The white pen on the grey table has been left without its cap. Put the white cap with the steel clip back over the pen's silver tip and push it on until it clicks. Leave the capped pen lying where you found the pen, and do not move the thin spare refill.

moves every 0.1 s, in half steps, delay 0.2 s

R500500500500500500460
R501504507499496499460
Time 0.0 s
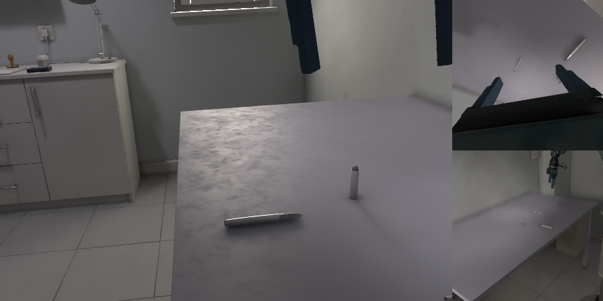C520 R530514335517598501428512569110

R502512517496490498460
R503526535489478497500
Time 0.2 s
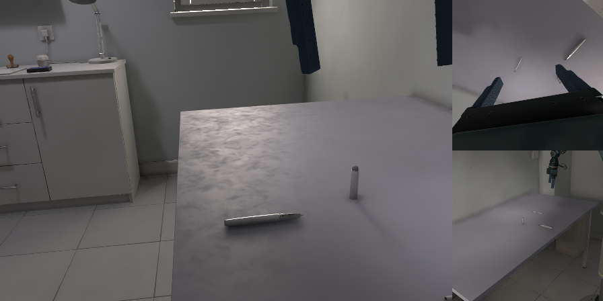C520 R531514336518598500428513568110

R505542553480466494460
R508554570473452492473
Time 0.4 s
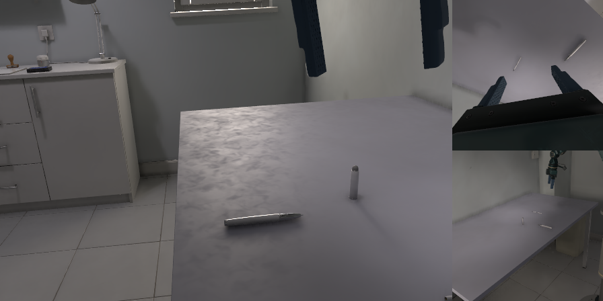C520 R531517339519598499424515563072

R507562581468442489500
R506564585464436490500
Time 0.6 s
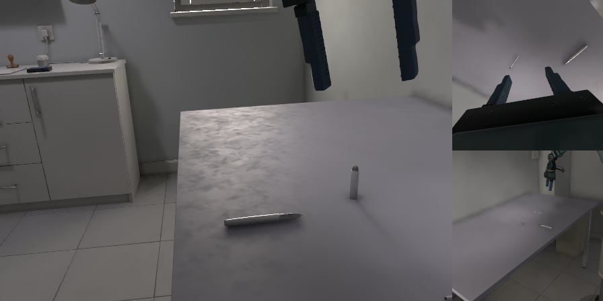C520 R532522345522597493416522549070

R507564587461434490500
R509560582458436490500
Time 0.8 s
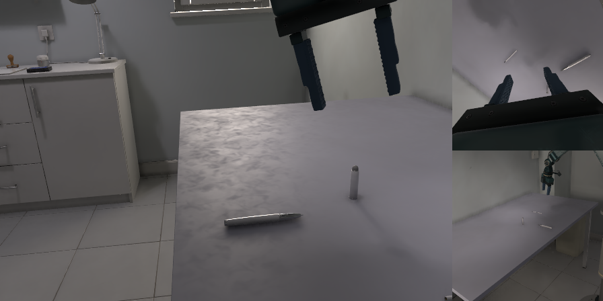C520 R532528354527595487408530526045

R509558580458436490500
R509556580458436490500
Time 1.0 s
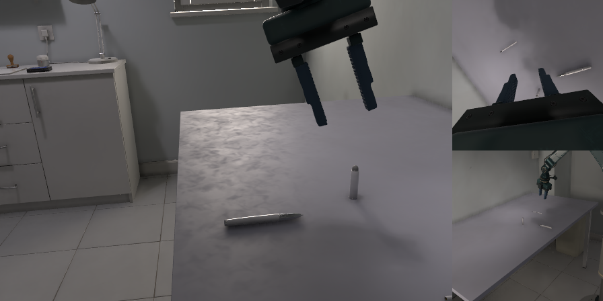C520 R533534362534592480406535501045

R509554577458438490500
R509554577455438490500
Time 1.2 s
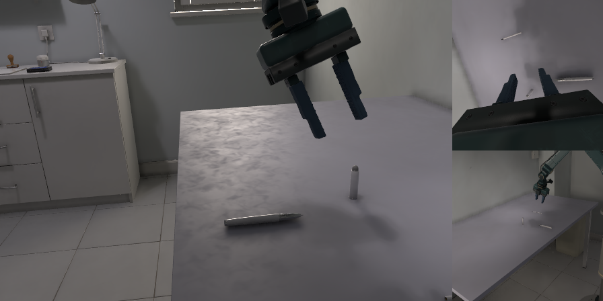C520 R534540370542587475410536475045

R509552577452440490500
R510550578451440489500
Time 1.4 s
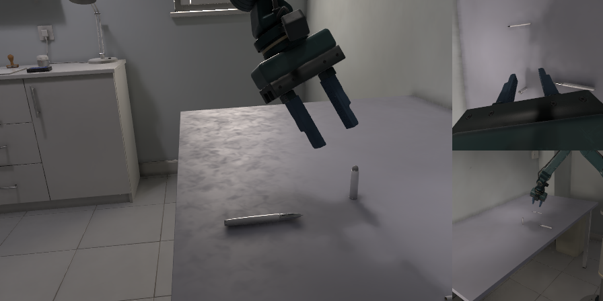C520 R535545377550582472419533451045

R512548577452442487500
R513550573454446486500
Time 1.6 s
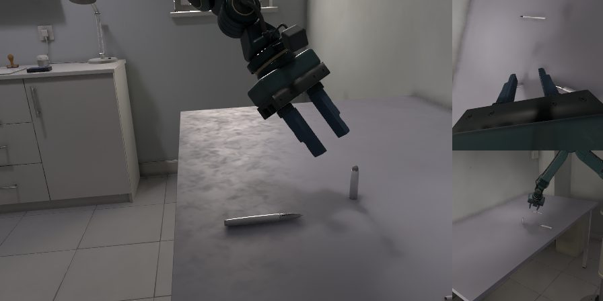C520 R536550385559575470432525431045

R516550564458452487500
R521546549465462489500
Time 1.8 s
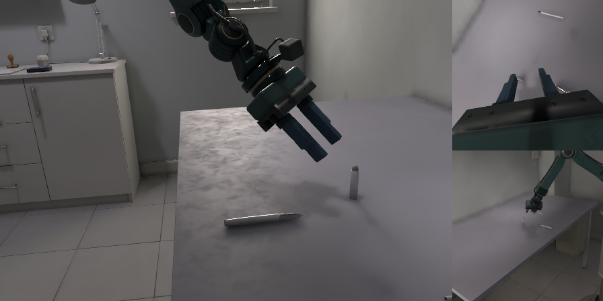C520 R538555392568567471448515416045

R526540531476472492500
R526532514486484494500
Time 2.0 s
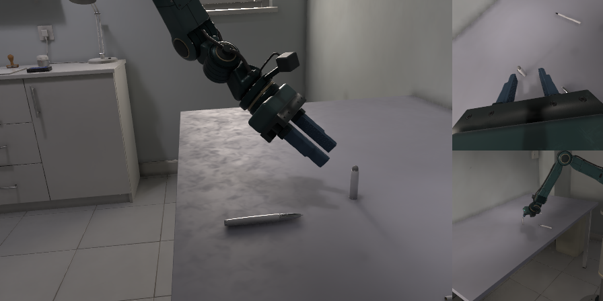C520 R540560398574561472461505408045

R524522502
R516512496
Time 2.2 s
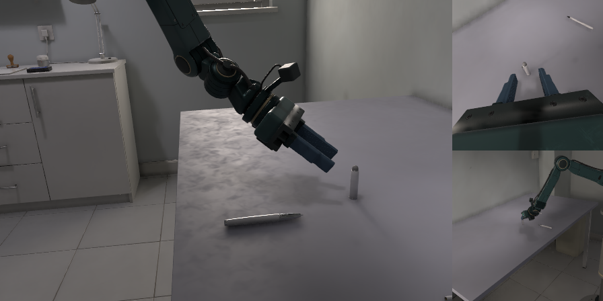C520 R542563400577558474468501405045

R509504497500500500500
R501502499
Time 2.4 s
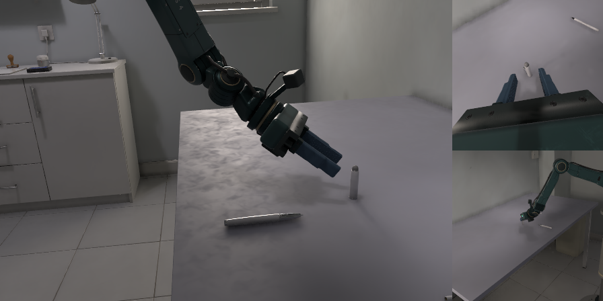C520 R544565399578557474468500405045

hold
hold
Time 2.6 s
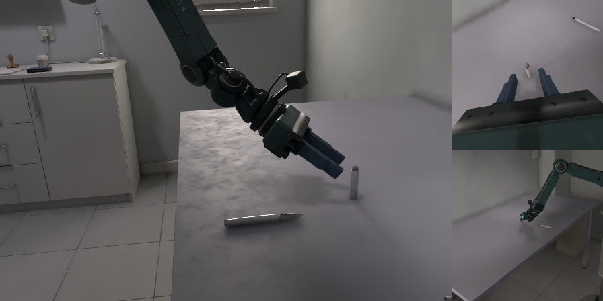C520 R545565399578557474468500405045

R504506499
R510512496
R520522492
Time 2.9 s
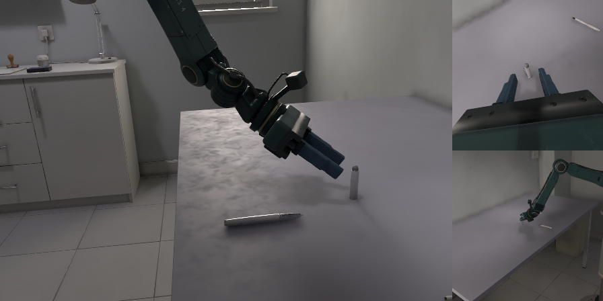C520 R545565399578557474468500405045

R527526491
R524526491
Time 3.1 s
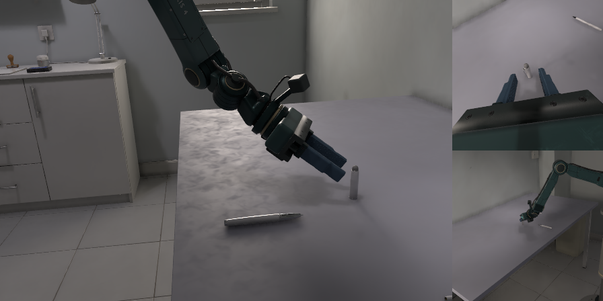C520 R546567398578557474468500405045

R519518494500500500460
R510510496500500500460
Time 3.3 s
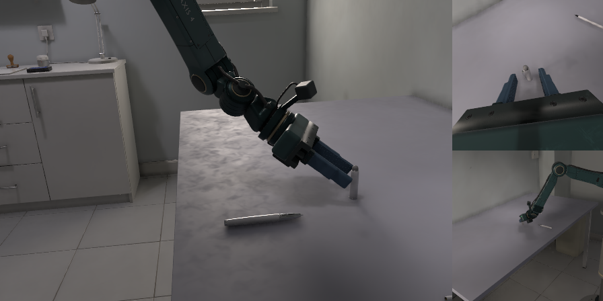C520 R549570397578557474468500405045

R504504499500500500460
hold
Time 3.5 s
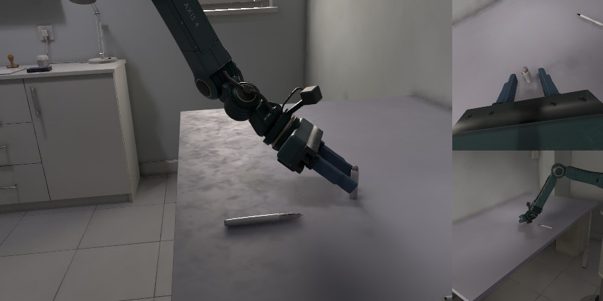C520 R550571397578557474468500405045

R499498501500500500461
hold
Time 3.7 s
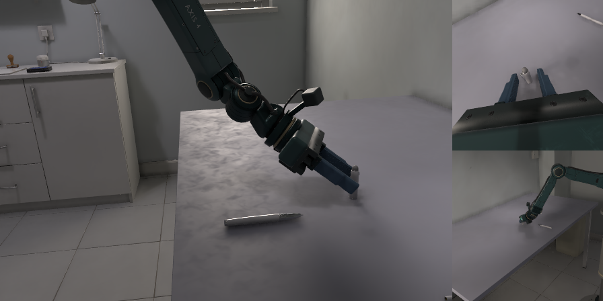C520 R550571397578557474468500405018

hold
R500494500501500501500
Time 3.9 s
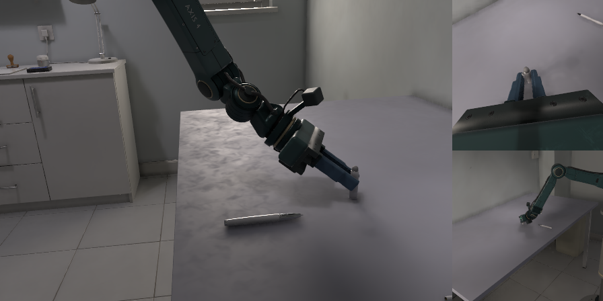C520 R550571397578557474468500405016

R497486500503500503500
R489480502511504512500
